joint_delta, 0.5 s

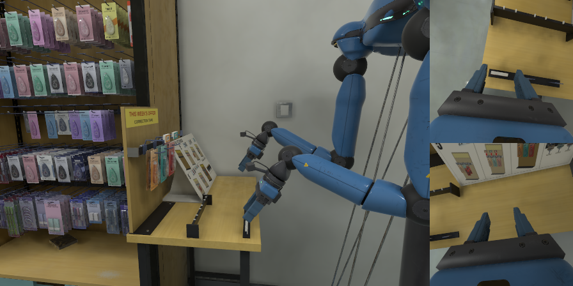R joints 22 -4 122 12 -85 161, 495 -332 128, 57 -1 -82, 0 -100 1, 52. L joints -33 -8 116 -18 -79 -148, 461 54 74, 57 0 -82, 0 -100 0, 60. Torso joints 693. Base. Camera 456 785 410, 15 -98 -14, -99 -15 -2

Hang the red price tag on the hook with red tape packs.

L500498486500516505500 B500500500
